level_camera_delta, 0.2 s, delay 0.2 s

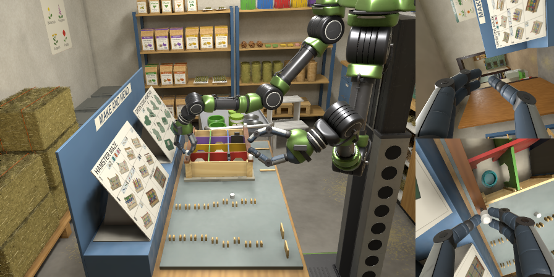R -123 680 1403, 8 100 -2, 95 -9 -28, 10, tips 0 -14 144, 12 14 146, -12 13 146. L 106 389 823, -99 0 16, -5 94 -33, 12, tips 0 15 145, 12 -14 147, -12 -14 147. Base. Camera 1710, -2 40 91, 100 4 0

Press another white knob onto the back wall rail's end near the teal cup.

R494510502500501501490t500506498i500494498m500496499 L501500500500500500501t500499500i500500500m500500500 B500500500
